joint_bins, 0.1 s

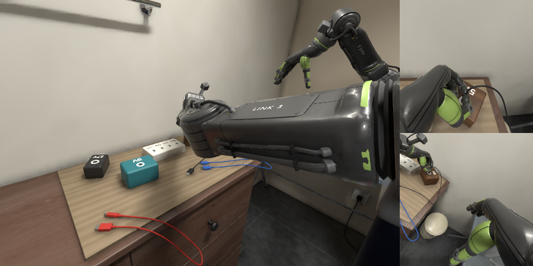R joints 70 67 -32 124 -105 104 -135, 413 -304 314, 0 0 -100, 100 0 0, 96, tips 15 -12 123, 21 106 124, 4 106 125, -13 107 122, -28 104 102. L joints 71 1 -70 42 -127 37 -110, 709 -81 101, 11 -65 -75, -98 -21 4, 0, tips 17 -37 104, 19 -51 107, 7 -44 63, -10 -41 57, -21 -41 51. Torso joints 402. Base. Camera 125 431 378, 67 -64 -38, -67 -74 5

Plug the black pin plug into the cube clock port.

128 128 128 128 128 128 128 255 128 128 128 128 128 128 128 128 128 128 128 128 128 128 128 128 128 128 128 128 128 128 0 128 133 130 127 122 130 128 128 130 128 128 130 128 128 129 128 128 128 128
